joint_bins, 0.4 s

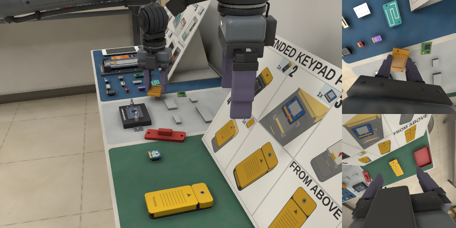R joints 0 0 -10 102 2 -102 8, 426 -181 249, 0 0 -100, 0 -100 0, 94. L joints -13 29 -16 81 -40 -52 -45, 270 321 37, 0 0 -100, 98 -22 0, 39. Torso joints 757. Base. Camera 342 -659 475, -3 88 -48, 100 2 -2

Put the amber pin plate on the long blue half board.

128 128 128 128 128 128 128 255 122 130 137 144 112 120 140 85 128 128 128 128
